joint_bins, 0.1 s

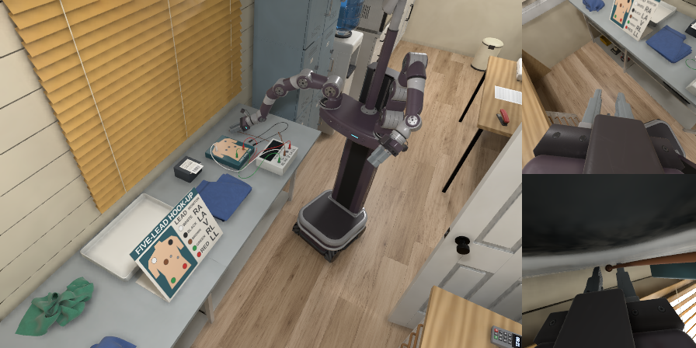R joints 66 87 24 49 -33 -43 -168, 378 -696 798, 66 -56 -49, 65 76 -1, 28. L joints 40 0 3 126 65 41 -121, 429 325 1255, 70 -18 -69, -45 -86 -24, 28. Torso joints 812. Base. Camera 1555 780 2253, -50 -50 -70, -73 68 4

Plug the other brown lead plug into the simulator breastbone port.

128 128 128 128 128 128 128 40 128 128 128 128 128 128 128 75 128 128 128 128
